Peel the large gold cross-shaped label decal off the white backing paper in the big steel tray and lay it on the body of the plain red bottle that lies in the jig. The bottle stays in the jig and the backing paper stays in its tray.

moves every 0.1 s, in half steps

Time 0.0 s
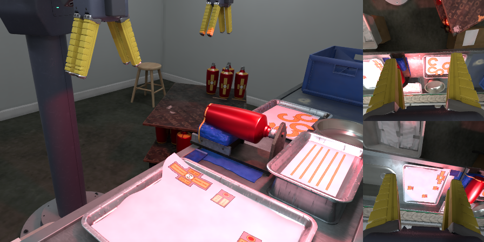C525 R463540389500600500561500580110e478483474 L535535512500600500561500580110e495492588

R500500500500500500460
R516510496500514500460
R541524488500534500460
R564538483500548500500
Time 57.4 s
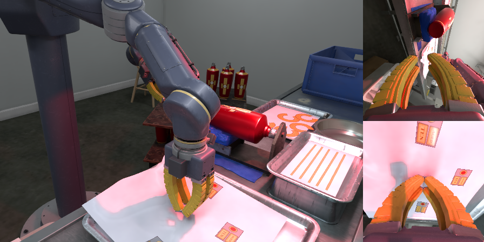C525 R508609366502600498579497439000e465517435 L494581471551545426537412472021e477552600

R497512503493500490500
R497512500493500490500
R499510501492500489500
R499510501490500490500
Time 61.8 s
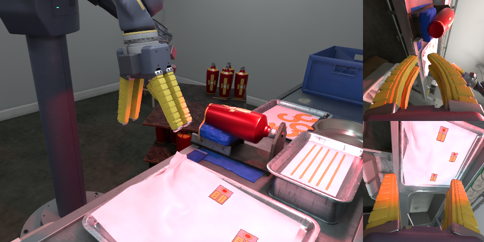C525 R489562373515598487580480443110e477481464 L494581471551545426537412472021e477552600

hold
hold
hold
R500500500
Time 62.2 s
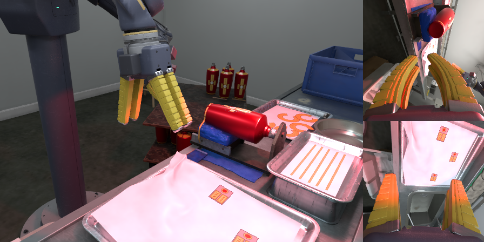C525 R489563373515598488580481443110e477481463 L494581471551545426537412472021e477552600

hold
hold
hold
hold
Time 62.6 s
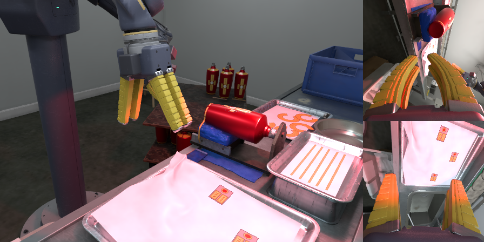C525 R489563373515598488580481443110e476481463 L494581471551545426537412472021e477552600

done
